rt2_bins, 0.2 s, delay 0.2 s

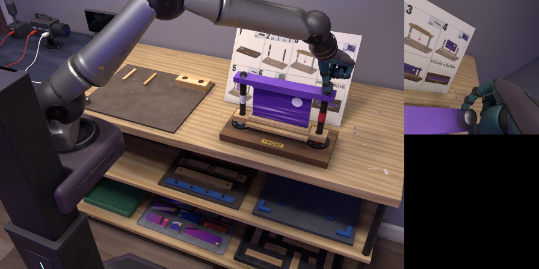R 501 -546 241, 0 0 -100, 87 -49 0, 5, tips 1 32 125, 29 59 124, 7 45 68, -10 42 61, -22 41 55. Base. Camera -499 -653 847, 69 35 -63, 42 -91 -4

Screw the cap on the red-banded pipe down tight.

0 128 128 128 128 128 128 255 130 128 127 126 128 127 128 128 128 128 128 128 128 128 128 128 128 128
